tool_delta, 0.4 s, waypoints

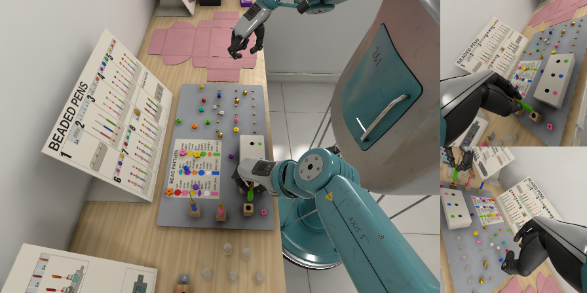R 69 447 605, 0 100 0, -88 0 -47, 15, tips 17 26 106, 17 68 108, 6 44 74. L 69 518 229, -1 100 0, 85 1 -53, 4, tips 15 -38 124, 24 -55 126, 6 -58 125. Base. Camera 660, -1 84 55, 100 1 0

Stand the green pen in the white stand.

R500500500500500500501t500500500i500500500m500500500 L574460479500500500496t501493498i499504499m500503499
